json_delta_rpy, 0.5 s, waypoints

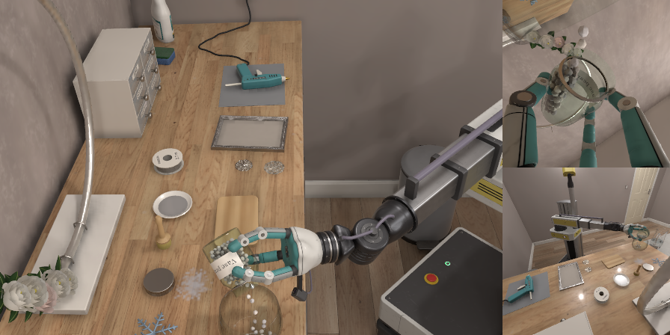R 162 887 180, 43 89 16, -60 15 78, 64, tips 0 -67 151, 19 18 152, -20 19 153. Camera -367 1261 939, 60 -47 -65, -66 -75 -6

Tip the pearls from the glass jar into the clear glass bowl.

{"arm": {"position": {"x": -17.1, "y": 3.7, "z": 2.4}, "rotation": {"roll": -4.8, "pitch": -10.7, "yaw": -1.4}, "grip": 0.35, "thumb": {"thumb_x": 0.0, "thumb_y": 21.8, "thumb_z": 2.0}, "index": {"index_x": -4.3, "index_y": -12.8, "index_z": -2.9}, "middle": {"middle_x": 2.8, "middle_y": -15.1, "middle_z": -2.9}}}
